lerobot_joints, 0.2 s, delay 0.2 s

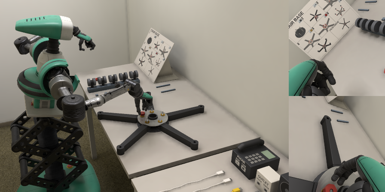R joints 129 93 -118 121 93 -52 -12, 467 -314 78, 0 -2 -100, 79 61 -1, 36, tips 15 21 124, 24 72 126, 7 72 125, -10 41 66, -22 39 60. L joints 112 123 -80 124 104 -70 -14, 356 462 182, 1 1 -100, -97 26 -1, 21, tips 17 -22 107, 17 -72 108, 7 -44 75, -9 -40 66, -22 -39 60. Torso joints 165. Base. Camera -54 -1736 954, 31 83 -46, 93 -37 -3
{"right_j1.pos": 128.5, "right_j2.pos": 93.3, "right_j3.pos": -118.3, "right_j4.pos": 121.0, "right_j5.pos": 93.4, "right_j6.pos": -52.0, "right_j7.pos": -11.8, "right_grip.pos": 37, "right_thumb_x.pos": 14.9, "right_thumb_y.pos": 21.3, "right_thumb_z.pos": 124.4, "right_index_x.pos": 23.5, "right_index_y.pos": 72.1, "right_index_z.pos": 125.7, "right_middle_x.pos": 6.6, "right_middle_y.pos": 71.8, "right_middle_z.pos": 124.9, "right_ring_x.pos": -10.0, "right_ring_y.pos": 40.8, "right_ring_z.pos": 65.8, "right_little_x.pos": -21.5, "right_little_y.pos": 39.5, "right_little_z.pos": 59.6, "left_j1.pos": 111.5, "left_j2.pos": 122.8, "left_j3.pos": -80.1, "left_j4.pos": 124.2, "left_j5.pos": 103.7, "left_j6.pos": -69.7, "left_j7.pos": -13.5, "left_grip.pos": 22, "left_thumb_x.pos": 17.0, "left_thumb_y.pos": -21.8, "left_thumb_z.pos": 106.8, "left_index_x.pos": 16.9, "left_index_y.pos": -71.6, "left_index_z.pos": 107.9, "left_middle_x.pos": 6.6, "left_middle_y.pos": -44.0, "left_middle_z.pos": 74.8, "left_ring_x.pos": -9.5, "left_ring_y.pos": -40.3, "left_ring_z.pos": 65.7, "left_little_x.pos": -21.6, "left_little_y.pos": -39.1, "left_little_z.pos": 59.8, "t1.pos": 165.2, "forward.pos": 0.0, "left.pos": 0.0, "turn_left.pos": 0.0}

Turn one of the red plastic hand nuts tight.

{"right_j1.pos": 125.4, "right_j2.pos": 77.9, "right_j3.pos": -119.1, "right_j4.pos": 99.2, "right_j5.pos": 129.1, "right_j6.pos": -69.9, "right_j7.pos": -75.6, "right_grip.pos": 37, "right_thumb_x.pos": 15.0, "right_thumb_y.pos": 21.3, "right_thumb_z.pos": 124.4, "right_index_x.pos": 23.5, "right_index_y.pos": 72.3, "right_index_z.pos": 125.7, "right_middle_x.pos": 6.7, "right_middle_y.pos": 71.7, "right_middle_z.pos": 124.9, "right_ring_x.pos": -10.0, "right_ring_y.pos": 40.5, "right_ring_z.pos": 65.1, "right_little_x.pos": -21.3, "right_little_y.pos": 39.5, "right_little_z.pos": 59.8, "left_j1.pos": 111.5, "left_j2.pos": 122.8, "left_j3.pos": -80.2, "left_j4.pos": 124.1, "left_j5.pos": 103.7, "left_j6.pos": -69.7, "left_j7.pos": -13.6, "left_grip.pos": 22, "left_thumb_x.pos": 16.5, "left_thumb_y.pos": -22.4, "left_thumb_z.pos": 107.2, "left_index_x.pos": 16.7, "left_index_y.pos": -71.0, "left_index_z.pos": 107.7, "left_middle_x.pos": 6.0, "left_middle_y.pos": -43.7, "left_middle_z.pos": 74.5, "left_ring_x.pos": -9.5, "left_ring_y.pos": -39.6, "left_ring_z.pos": 65.4, "left_little_x.pos": -21.3, "left_little_y.pos": -39.2, "left_little_z.pos": 59.2, "t1.pos": 165.4, "forward.pos": 0.0, "left.pos": 0.0, "turn_left.pos": 0.0}
